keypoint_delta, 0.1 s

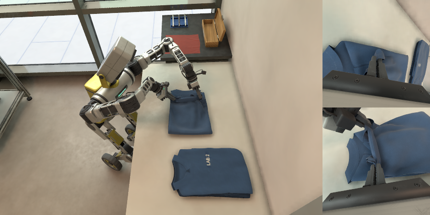R 13 1101 951, 71 71 -3, -3 -1 -100, 4. L 190 1096 954, 40 80 -46, -3 -49 -87, 4. Base. Camera 1959, -5 78 62, 100 6 0

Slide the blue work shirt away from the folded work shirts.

R500513502499500496499500505 L501513502499504505498500498 B500500500
